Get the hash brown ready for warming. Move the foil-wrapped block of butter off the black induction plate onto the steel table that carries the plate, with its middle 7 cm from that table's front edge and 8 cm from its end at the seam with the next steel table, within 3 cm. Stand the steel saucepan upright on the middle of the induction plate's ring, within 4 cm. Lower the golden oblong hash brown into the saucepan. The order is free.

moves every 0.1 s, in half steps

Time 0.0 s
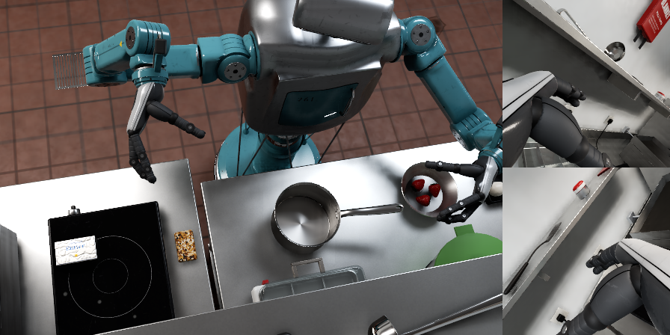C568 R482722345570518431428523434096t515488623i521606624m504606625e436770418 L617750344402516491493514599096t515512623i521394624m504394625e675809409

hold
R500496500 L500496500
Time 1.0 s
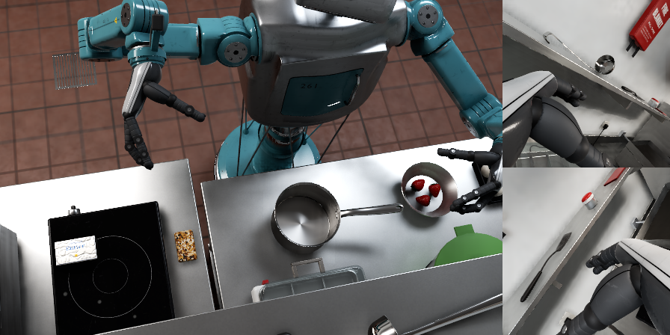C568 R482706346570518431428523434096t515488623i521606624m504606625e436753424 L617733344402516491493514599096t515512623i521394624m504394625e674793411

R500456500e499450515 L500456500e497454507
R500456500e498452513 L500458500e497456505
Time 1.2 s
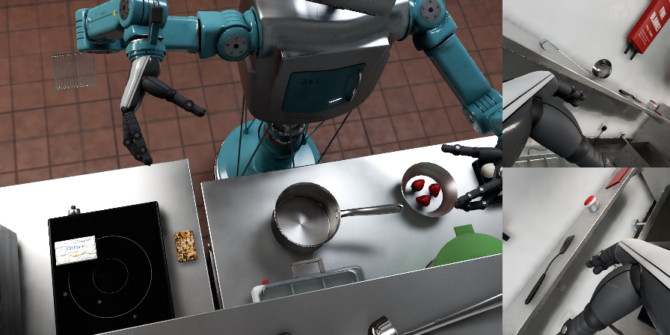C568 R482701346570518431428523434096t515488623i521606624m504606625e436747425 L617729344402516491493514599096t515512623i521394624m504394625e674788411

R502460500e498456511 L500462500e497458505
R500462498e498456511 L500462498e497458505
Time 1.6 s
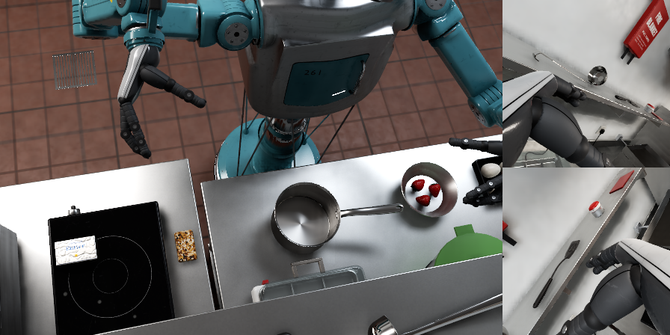C568 R482692346570518431428523434096t515488623i521606624m504606625e435737427 L617720344402516491493514599096t515512623i521394624m504394625e673779412

R500458500e500454508 L500458500e497456505
R500460498e500454510 L500460500e497458505
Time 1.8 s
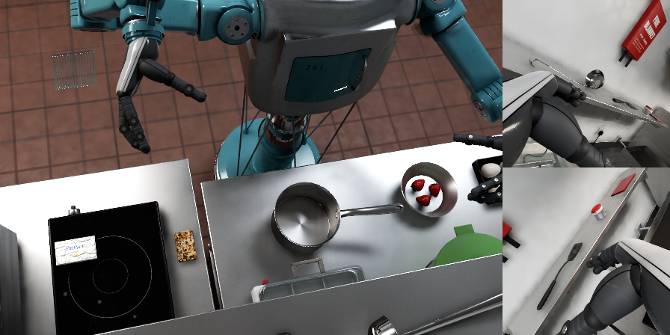C568 R482688346570518431428523434096t515488623i521606624m504606625e435732428 L617716344402516491493514599096t515512623i521394624m504394625e673774413

R500462498e500454510 L500462498e497460505
R500464498e500458508 L500466498e497462505
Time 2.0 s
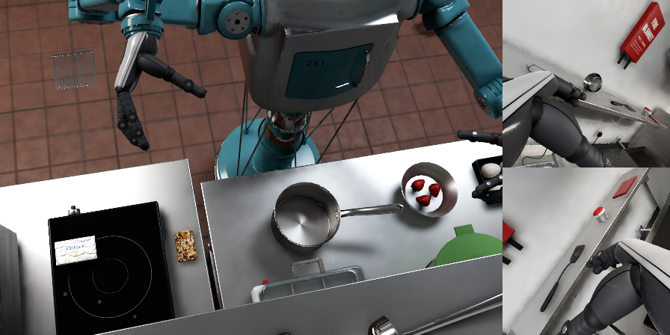C568 R482684345570519431428523434096t515488623i521606624m504606625e435727429 L617712344402516491493514599096t515512623i521394624m504394625e672769413

R502472498e496470501 L500474498e497468507
R502484500e498482500 L500486500
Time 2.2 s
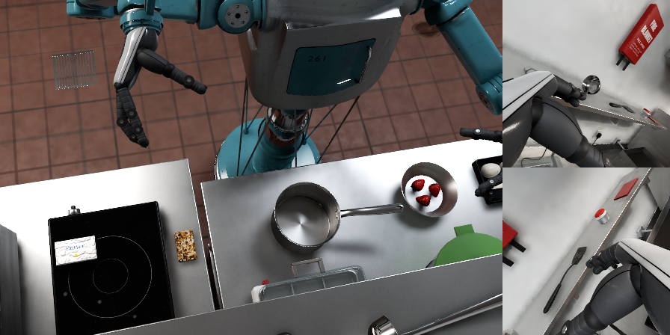C568 R482681345570518431428523434096t515488623i521606624m504606625e435723430 L617709344402516491493514599096t515512623i521394624m504394625e672766414

R500496498e498494502
hold
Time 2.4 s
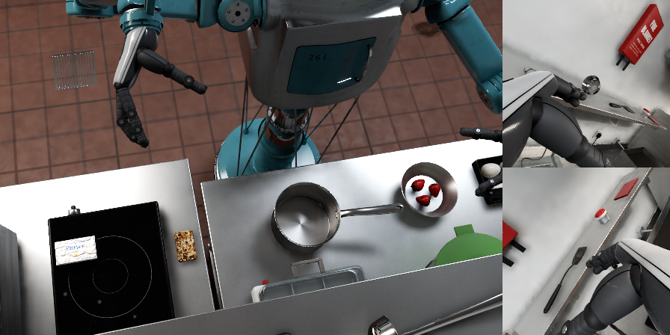C568 R482681345570518431428523434096t515488623i521606624m504606625e435723430 L617709344402516491493514599096t515512623i521394624m504394625e672765414

R500498500
hold
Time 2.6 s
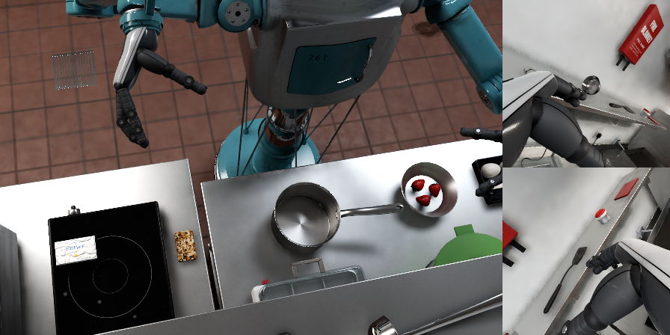C568 R482681345570518431428523434096t515488623i521606624m504606625e435723430 L617709344402516491493514599096t515512623i521394624m504394625e672765414

L500498500
R497502496
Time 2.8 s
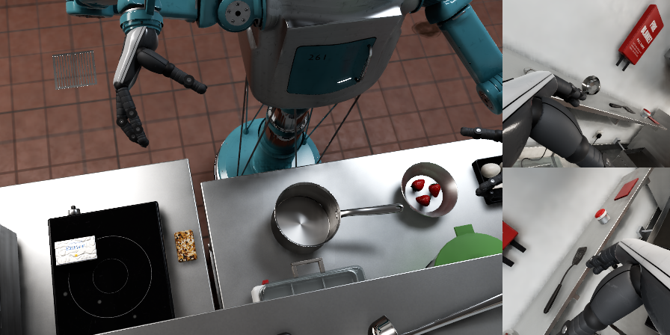C568 R482681345570518431428523434096t515488623i521606624m504606625e435723430 L617709344402516491493514599096t515512623i521394624m504394625e672765414

R490512482501502506500
R479532455501504516500
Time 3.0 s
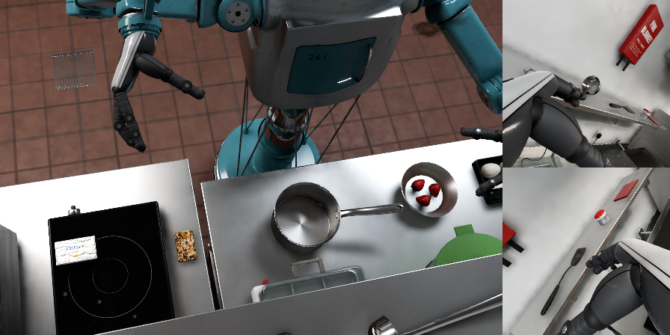C568 R480683342568521430427521435096t515488623i521606624m504606625e435723430 L617709344402516491493514599096t515512623i521394624m504394625e672765414

R461558426501508526500
R446592400504510540500
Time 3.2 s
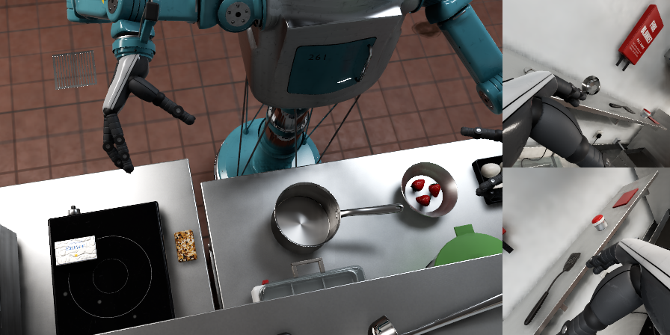C568 R476690333563529428423512437096t515488623i521606624m504606625e435724428 L617709344402516491493514599096t515512623i521394624m504394625e672765414

R431628385508508553500
R420666383513506569500
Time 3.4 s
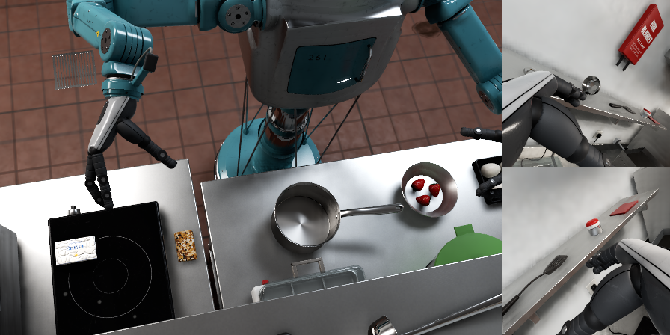C568 R468706321554544428421498439096t515488623i521606624m504606625e435727425 L617709344402516491493514599096t515512623i521394624m504394625e672765414

R412704393518504584500
R410736414527496595500e501550475
